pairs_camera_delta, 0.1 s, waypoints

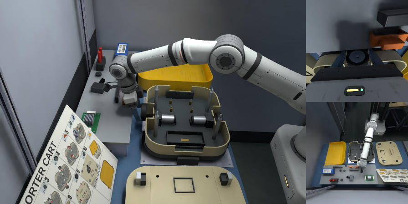R -60 40 1038, 25 75 62, -1 -63 77, 73. Base. Camera 769, 6 -77 -63

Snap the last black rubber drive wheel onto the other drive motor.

position x=+1 y=+4 z=+3 rotation rx=-0.4 ry=+0.0 rz=-0.1 grip=-9 | base forward=+0 left=+0 turn_left=+0.0
